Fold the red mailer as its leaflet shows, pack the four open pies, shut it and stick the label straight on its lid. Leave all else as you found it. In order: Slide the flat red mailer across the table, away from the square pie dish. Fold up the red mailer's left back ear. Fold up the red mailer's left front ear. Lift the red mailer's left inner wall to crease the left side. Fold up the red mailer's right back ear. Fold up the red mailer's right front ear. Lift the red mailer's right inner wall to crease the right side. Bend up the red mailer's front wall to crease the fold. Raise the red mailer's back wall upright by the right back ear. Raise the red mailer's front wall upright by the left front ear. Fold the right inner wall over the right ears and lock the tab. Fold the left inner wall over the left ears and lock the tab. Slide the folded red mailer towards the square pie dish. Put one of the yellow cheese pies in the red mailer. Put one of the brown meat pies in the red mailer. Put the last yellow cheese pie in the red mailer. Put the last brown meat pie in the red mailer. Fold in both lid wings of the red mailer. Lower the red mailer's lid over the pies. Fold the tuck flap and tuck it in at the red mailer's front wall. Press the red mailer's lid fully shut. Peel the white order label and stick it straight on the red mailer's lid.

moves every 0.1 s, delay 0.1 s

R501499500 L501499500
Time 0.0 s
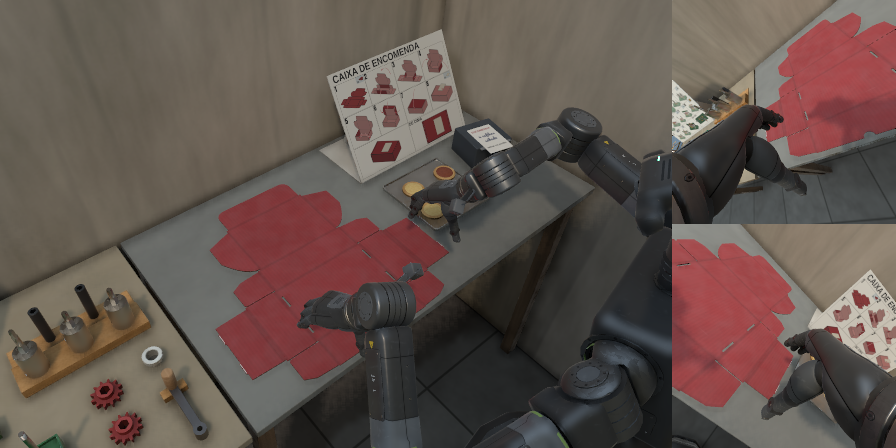C545 R554718468500600500426500568096t515488623i521606624m504606625r487607622l472604602e632683502 L499715395500600500574500432096t515512623i521394624m504394625r488393622l472396602e526711315

R502496500 L502496500
R502491499e502489498 L502490500e501494500
R502483499500500501500e505479496 L502483499e503487500
R502476499e507471494 L502476499501500501500e505480499
R503473500e506470493 L503473499e504478501
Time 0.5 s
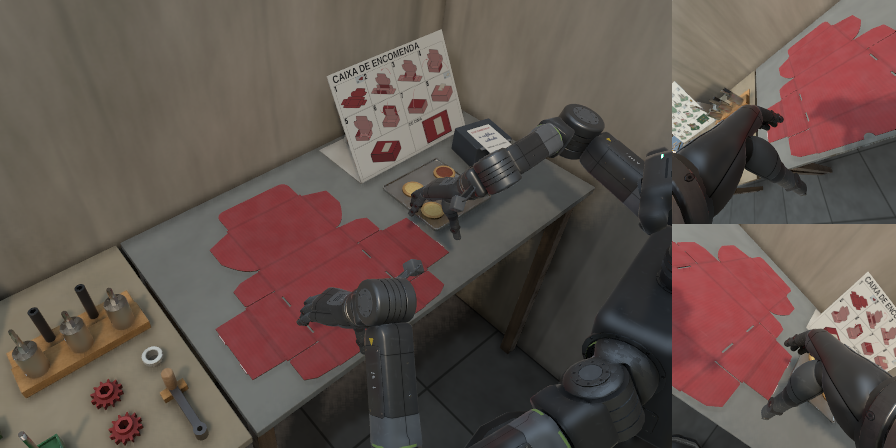C545 R554714468500600500426500568096t515488623i521606624m504606625r487607622l472604602e634676501 L499711395500600501574500432096t515512623i521394624m504394625r488393622l472396602e526707315

R502469500e506468493 L502468500e502476505
R501471501e505470493 L501471501e502476504
R501475501501500500500e504472493 L501474501e503477502
R501478500e504474494 L501478500e504478500
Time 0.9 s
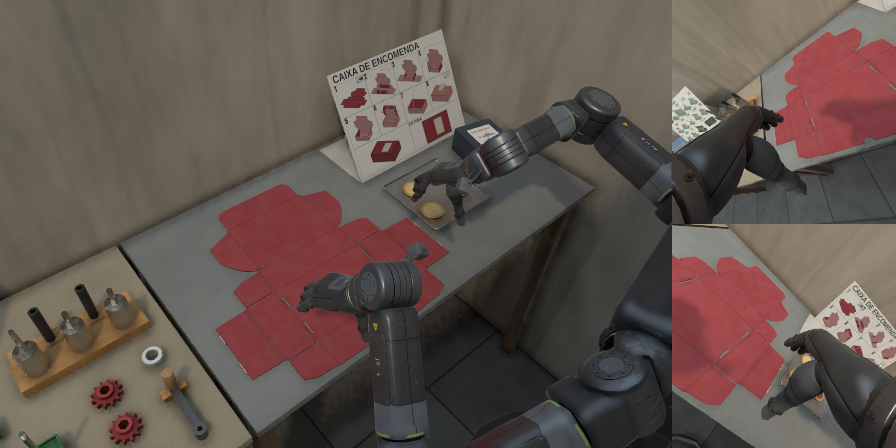C545 R554703468500600500426500568096t515488623i521606624m504606625r487607622l472604602e636664498 L500699395500600501574501432096t515512623i521394624m504394625r488393622l472396602e527697316

R501477500e504474494 L501477500e503478500
R501478500e504476495 L501478500e503479501
R501478500e504476496 L502477501e503479501
R501477500e503475496 L501476501e503478502
